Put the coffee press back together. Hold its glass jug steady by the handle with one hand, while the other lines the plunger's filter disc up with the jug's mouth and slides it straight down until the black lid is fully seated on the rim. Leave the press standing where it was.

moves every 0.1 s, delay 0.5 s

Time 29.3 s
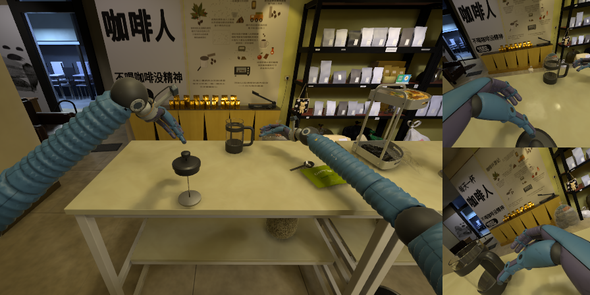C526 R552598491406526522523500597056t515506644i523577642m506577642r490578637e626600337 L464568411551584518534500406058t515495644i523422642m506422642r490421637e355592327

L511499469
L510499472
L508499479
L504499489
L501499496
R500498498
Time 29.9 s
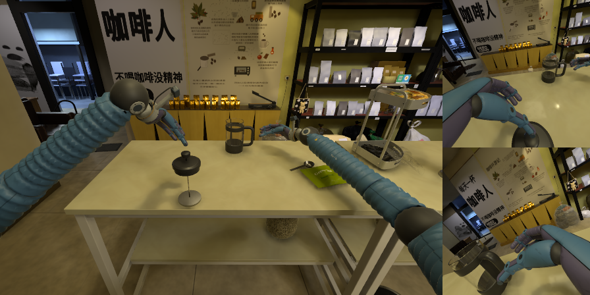C526 R552598491406526522523500597056t515506644i523577642m506577642r490578637e626600337 L467569403551584519534501406058t515495644i523422642m506422642r490421637e354593326

hold
hold
R494499500t500504500i500497500m500497500r500496500 L496499497t500497500i500503500m500503500r500504500
R487502502t500505500i500495500m500495500r500495500 L493501496t500495500i500505500m500505500r500505500
R478504504500499501500t500505500i500495500r500495500e481501510 L490506495r500505500
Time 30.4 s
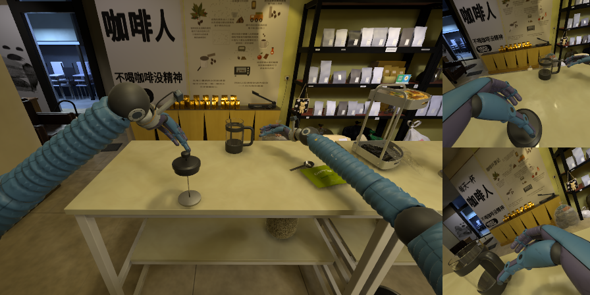C526 R552598491406526522523500597056t515506644i523577642m506577642r490578637e626600337 L469569397551584519534500406058t515495644i523422642m506422642r490421637e355594326

R474505505t500505500i500495500m500495500r500495500e478502511 L492512496t500495500i500505500m500505500r500505500
R477504504t499505500i500495500m500495500r500495500 L499516499t499495500i500505500m500505500r500505500
R483503502t499505500i500495500m500495500r500495500 L506517501499500500500t499495500i500505500m500505500r500505500e502509499
R492501501t500505500i500495500m500495500r500495500 L509512502t500495500i500505500m500505500r500505500e503507501
Rt500505500i500495500m500495500r500495500 L508508501t500495500i500505500m500505500r500505500
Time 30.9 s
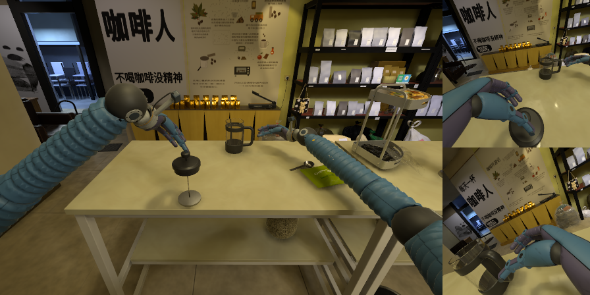C526 R547599492406526521522500598046t515512644i523572642m506573642r490573637e623600339 L467570396551584519534500406048t515489644i523426642m506427642r490426638e352595324

R501497498t500501500i500495500m500495500r500495500 L505503500t500495500i500505500m500505500r500505500
Rt500499500i500495500m500495500r500495500 Lt499500500i500499500m500505500r500505500
Ri500495500m500495500r500495500 Lt500497500i500501499m500500499r500504500
R500498499i500495500m500499500r500495500 L500500498t500492501i499504499m500500499
Ri500495500m500501500r500495500 Lt500487501i499506499m500501499
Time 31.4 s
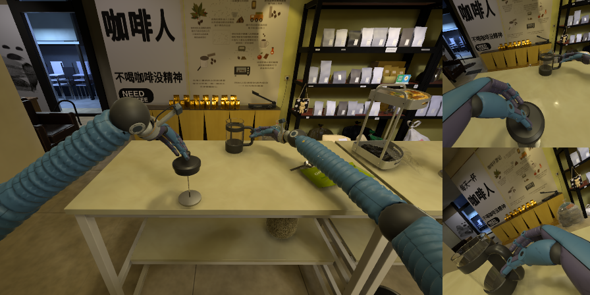C526 R540602494406526521522500598030t515520644i523564642m506565642r490565637e619601341 L469578396551584518534500406032t515481644i523434642m506435642r490434637e352598323

Ri500495500r500500499 L500499499t500489500m500503499
Ri500495500r500501500 Li499507498
Rt500503500i500499499m500499499r500499500 Lm500504499
Rt500508500i499498498m500498499r500499500
Rt501512500i499496497m500497499r500498499
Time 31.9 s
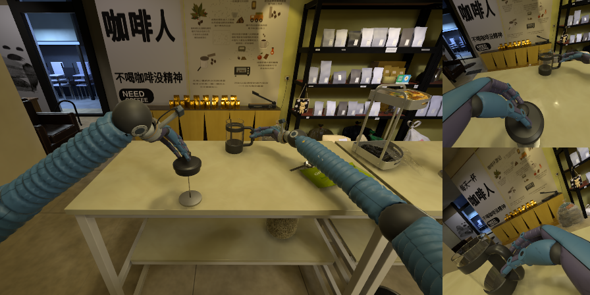C526 R540602494406526521522500598025t515519644i523557642m506561642r490558638e619601341 L469579396551584518534500406029t515478645i523434642m506435642r490439637e352598323

Ri499495498r500498499
Rt501510501i499493498m500497500
Ri499492498
Rm500497499 L500497499t500485500i499509497m500505498
L500491499t500482500i499510497
L501482500t501481500i499512497m500507498r500501500
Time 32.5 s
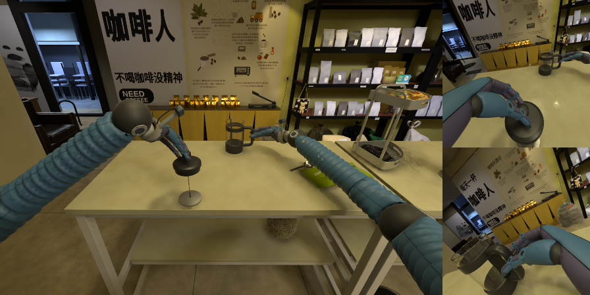C526 R540602494406526521522500598021t515522644i523556642m506560641r490559638e619601341 L469579397551584518534500406029t515479644i523434642m506435642r490439637e353598323

L502472502
L506466509t503482500r500501500
L510464520
L515466530
L518470537e529481527
L520473540e530481526
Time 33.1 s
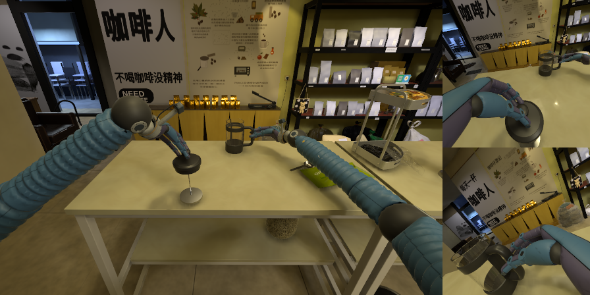C526 R540602494406526521522500598020t515522645i523555642m506559641r489558638e619601341 L469574397551584518534500406027t513477645i523434642m506435642r490440637e354595325

L520474541e532482525
L520474541e534483524
L520474542e534482522
L520474542e535480521
L520474542e535479519
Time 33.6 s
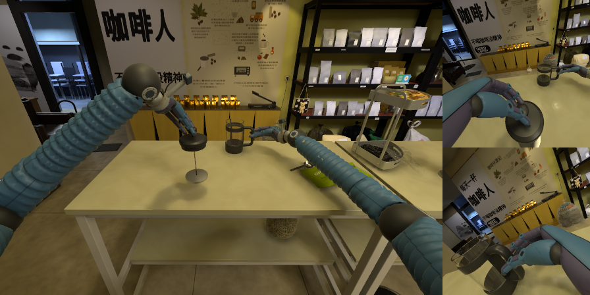C526 R540602494406526521522500598020t515522645i523554642m506559641r489558638e619601341 L476558411551584518534499406027t514477645i524434643m506435642r490441637e367585339

L520474542t504482500i498513496m500508497
L520474542
L519476542
L520477542
L520480544
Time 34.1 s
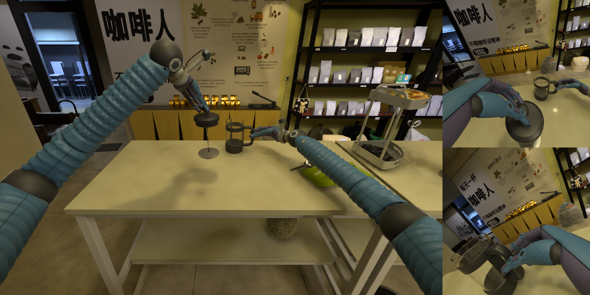C526 R540601493406526521522500598020t515522645i523554642m506559641r490558638e619601341 L487545434551584517534499406027t514477645i524434643m506435642r490441637e385574350

L521485545e543475510
L520489546e545476508
L520492546e549475506
L520497546e552476504
L520499545
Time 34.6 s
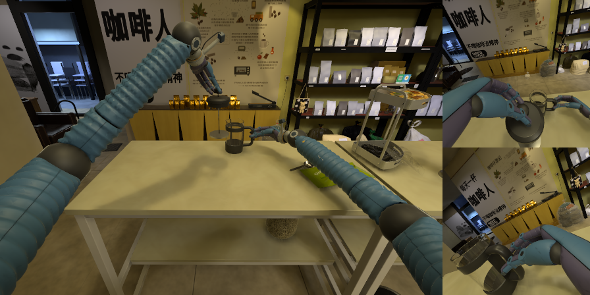C526 R540602493406525521522500598020t515522645i524555642m506559641r490558638e619601341 L497534457551584517534499406027t516477645i523434643m506435642r490441637e406561358

L518500540
L515501534
L510501526e551469492
L506500517t501482499e543471490
L501498509
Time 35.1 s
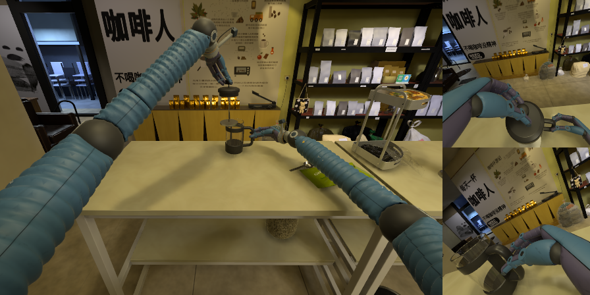C526 R540602493406525521522500598020t515522645i524555642m506559641r490558638e618601341 L509531482551584517533498406027t516477645i523434643m506435642r490441637e430546361

hold
hold
hold
hold
hold
